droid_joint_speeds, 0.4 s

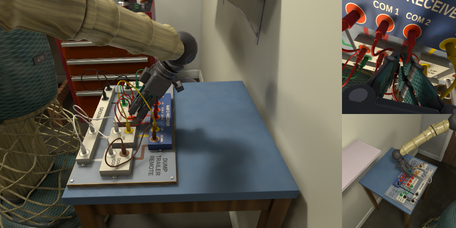R joints 116 28 53 105 135 87 43, 590 -100 66, -56 -13 -82, 24 -97 -1, 10. Torso joints 511. Camera 850 -690 493, -21 79 -58, 97 23 -3

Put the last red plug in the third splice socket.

[-0.03, -0.01, -0.02, -0.01, -0.02, -0.03, -0.01, 1.00, 0.000]
